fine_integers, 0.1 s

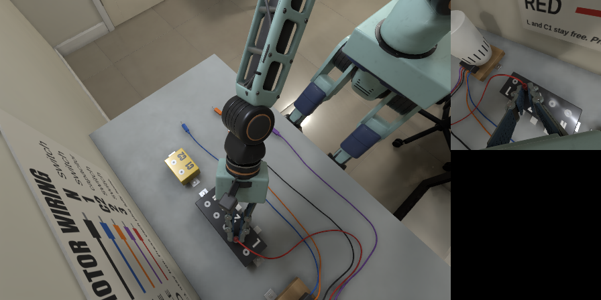R 661 72 66, 41 41 -82, 70 -71 0, 11. Camera 691 84 620, -24 -31 -92, -76 65 -2
66059,7195,6635,-25807,-10639,-8236,1131

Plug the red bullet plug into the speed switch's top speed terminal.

66067,7204,6735,-25890,-10644,-8038,12
